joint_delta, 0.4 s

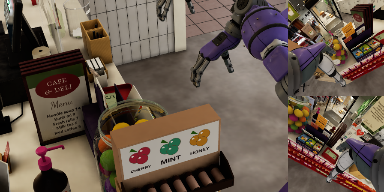R joints 90 95 -17 104 97 -99 13, 364 -454 377, 0 0 -100, 100 0 0, 96, tips 15 -12 123, 21 106 124, 4 106 125, -13 107 122. L joints 145 12 -74 104 85 -105 91, 415 -66 368, 0 0 -100, -100 0 0, 96, tips 15 12 123, 21 -106 124, 4 -106 125, -13 -107 122. Torso joints 427. Camera 918 933 1123, -22 -77 -59, -94 33 -7

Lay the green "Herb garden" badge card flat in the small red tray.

R502515475514508538508488t500511501i500489501m500488500r500488500 L513523479523514522506500
